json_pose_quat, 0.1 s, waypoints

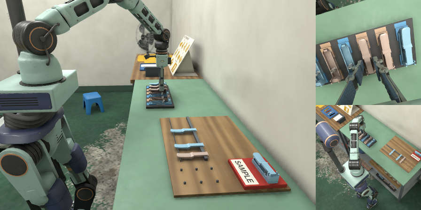R 479 428 55, -1 -1 -100, 0 100 -1, 29. Base. Camera 394 -793 435, 5 93 -38, 100 -5 0
{"arm": {"position": [0.479, 0.428, 0.055], "rotation": [0.003, -0.001, -1.000, 0.003], "gripper": 0.029}, "base": [0.000, 0.000, 0.000]}

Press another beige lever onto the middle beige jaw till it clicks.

{"arm": {"position": [0.479, 0.427, 0.056], "rotation": [0.000, -0.005, -1.000, 0.000], "gripper": 0.032}, "base": [0.001, -0.001, 0.000]}
